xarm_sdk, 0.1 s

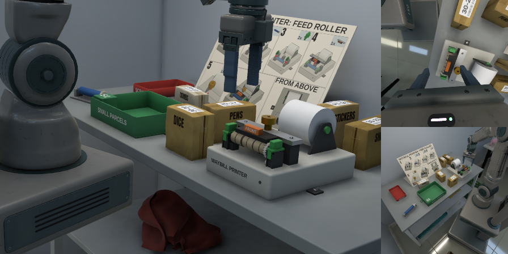R 315 -252 189, 0 0 -100, 100 7 0, 77. Base. Camera -580 -784 399, 78 56 -28, 59 -80 5
arm.set_servo_cartesian([314.6, -251.5, 188.9, -179.7, -0.2, 93.8])
arm.set_gripper_position(595)
base.move(0.0, 0.0, 0.0)

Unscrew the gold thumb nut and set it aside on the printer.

arm.set_servo_cartesian([327.6, -261.4, 188.8, -179.7, -0.2, 65.3])
arm.set_gripper_position(541)
base.move(0.1, 0.0, 0.0)
